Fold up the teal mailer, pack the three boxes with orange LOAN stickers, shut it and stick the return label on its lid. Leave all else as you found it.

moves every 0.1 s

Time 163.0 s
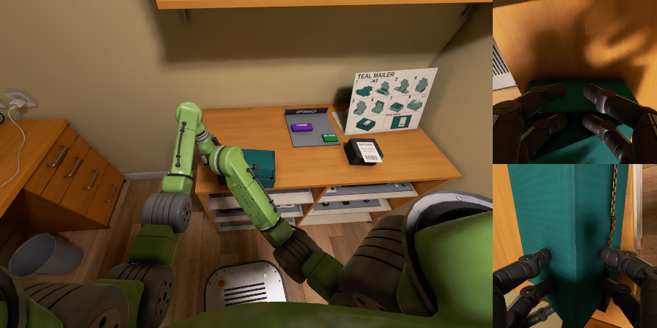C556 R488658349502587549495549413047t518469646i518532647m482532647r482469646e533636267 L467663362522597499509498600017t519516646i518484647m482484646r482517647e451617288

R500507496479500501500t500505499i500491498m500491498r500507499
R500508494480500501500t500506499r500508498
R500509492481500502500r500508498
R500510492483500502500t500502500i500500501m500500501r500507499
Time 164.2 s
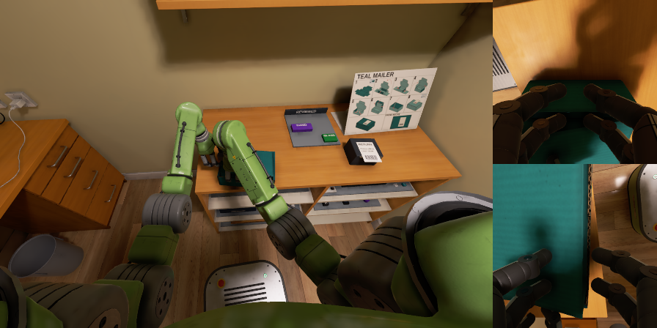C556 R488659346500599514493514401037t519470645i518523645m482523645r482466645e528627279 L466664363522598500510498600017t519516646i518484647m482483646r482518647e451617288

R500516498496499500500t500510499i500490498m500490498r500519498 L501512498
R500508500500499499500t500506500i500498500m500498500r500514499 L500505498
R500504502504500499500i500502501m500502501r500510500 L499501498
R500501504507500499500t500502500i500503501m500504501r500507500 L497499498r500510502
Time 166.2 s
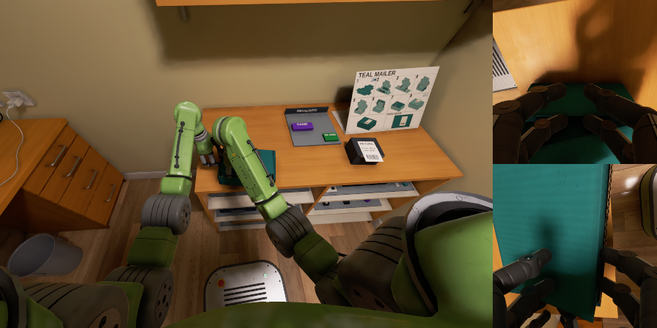C556 R489655349501598519495519402047t519469646i518533647m482532647r482469646e528626279 L466662361522598500509498600017t519516646i518483647m482485646r482517646e451617286

R500493504493500500500m500498499
R500492504494500500500 Lm500498502
R500493504494500501500 Lm500498502
R500494503495500501500i500497500m500498500
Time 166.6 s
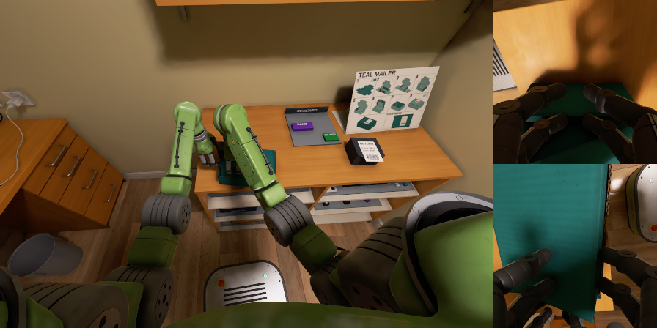C556 R489652350500600509495509401047t519469646i518532646m482531646r482469646e526620284 L466662361522598500509498600017t519516646i518483647m482484645r482517646e451617286

Lm500497502
R500499501499500500500i500496500 Lm500497503r500499502
Re502493498
R501500500m500498500
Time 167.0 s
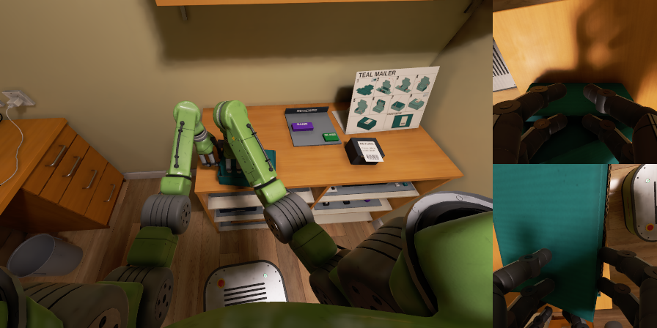C556 R489651351500600508495508400046t519469646i518532647m482531647r482469646e526618285 L466662361522598500509498600017t519516646i518483647m482484646r482516647e451617286

hold
Lr500500501
R500502499 Lm500496502
R500504498501500500500
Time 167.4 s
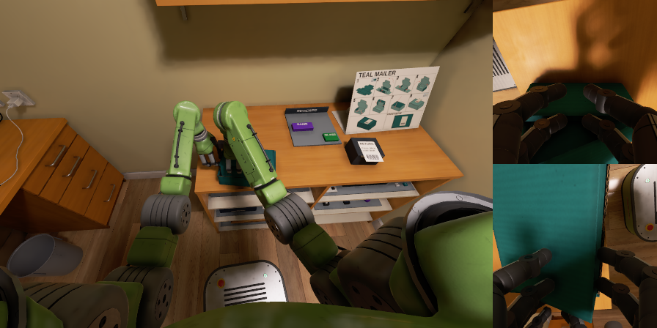C556 R489652350500600508495508400045t519469646i518530647m482530647r482469646e526618285 L466662361522598500509498600017t519516646i518483647m482484646r482516647e451617286

R500505497
R500505496m500501500
R500505495 Lr500501501
R500505494i500500499 Lm500496503
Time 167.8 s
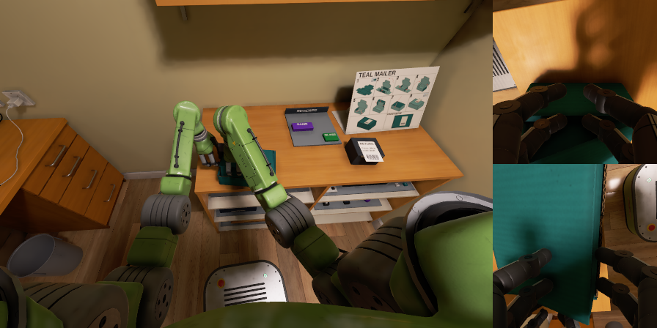C556 R489653348500600509495509401043t519469646i518529646m482530647r482467646e527620283 L466662361522598500509498600017t519516646i518483647m482484646r482516647e451617286

R500505494i500502500r500503500
R500505495
R499506495r500505500 Lm500495503
R499505494r500506500
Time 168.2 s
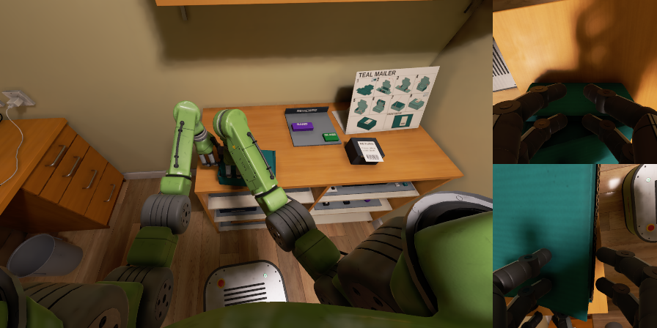C556 R488655346500600509495509401045t519469646i518530646m482531647r482465647e527621281 L466662361522598500509498600017t519516646i518483647m482484646r482516647e451617286

R500505494
R500505495r500507500
R500506495 Lm500494503
R500506495r500506499 Lr500501501
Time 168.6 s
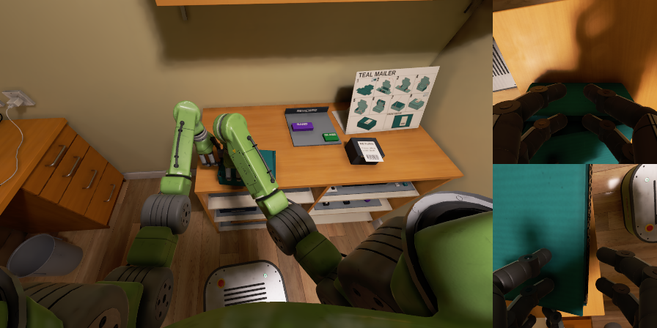C556 R488656345500600509495509401045t519469646i518530646m482531647r482468647e528622279 L466662361522598500509498600017t519516646i518483647m482484646r482516647e451617286

R500506496r500506499
R499506496
R499505496 Lm500493503
R500505497
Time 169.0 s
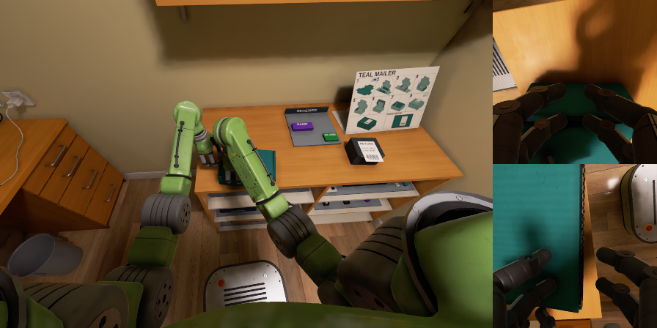C556 R488659343500600509495509401045t519469646i518530646m482531647r482471646e528624278 L466662361522598500509498600017t519516646i518483647m482484646r482516647e451617286

R500506498r500503499
R500507498r500502500
R500506498499500500500r500501500
R500506499
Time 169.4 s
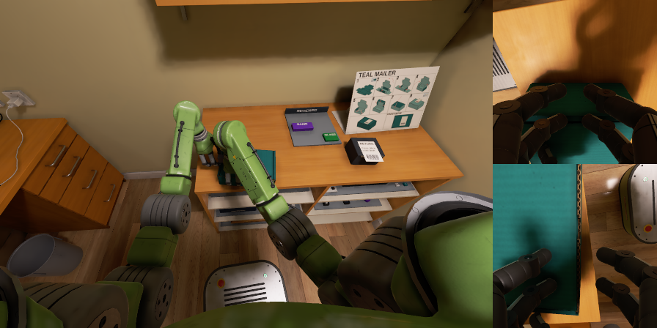C556 R488661342500600508495508400045t519469646i518530646m482531647r482471646e529625277 L466662361522598500509498600017t519516646i518483647m482484646r482516647e451617286

R500506500499500500500r500501500 Lm500492503r500502500
R501506500r500499500
R501504500499500500500
Lr500502501
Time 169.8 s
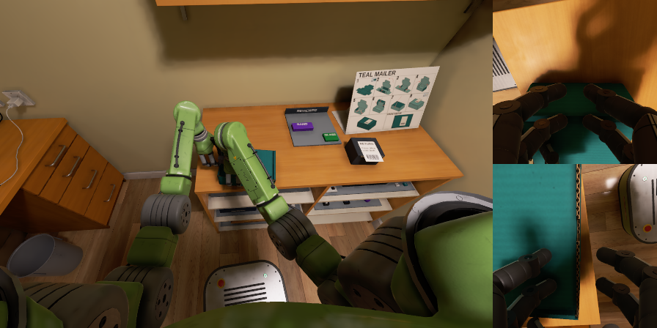C556 R488663342500600508495508400045t519469646i518530646m482531647r482471646e529626277 L466662361522598500509499600017t519516646i518483647m482485646r482517646e451617286

hold
Rr500498501 Lm500491504
R501497500t500503500i500496500m500496500r500503501 L499506497t500502501i500498500m500489504r500503502
R504483500t500509500i500491500m500491500r500508501 L496489497m500488504
R510471500502500499500t500511500i500489500m500489500r500510500 L495473497499496502500t500502500i500499500
R519470500509500499500t500507498i500489497m500489497r500511497 L498464498499486502500m500498500r500500499
